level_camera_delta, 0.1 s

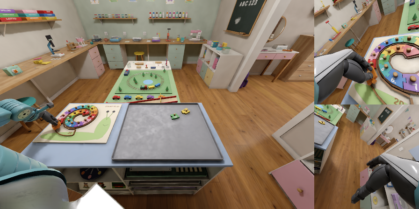R 521 175 -140, 0 100 0, 49 0 87, 96, tips 15 -12 123, 21 106 124, 4 106 125. L -585 469 386, 14 99 10, 77 -4 -64, 4, tips 15 -36 124, 24 -55 126, 6 -56 125. Base. Head 29 41. Camera 527, 0 65 76, 100 0 0

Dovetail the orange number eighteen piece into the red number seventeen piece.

R500500500 L500500500500500500496t500496499i500501499m500502499 B500500500
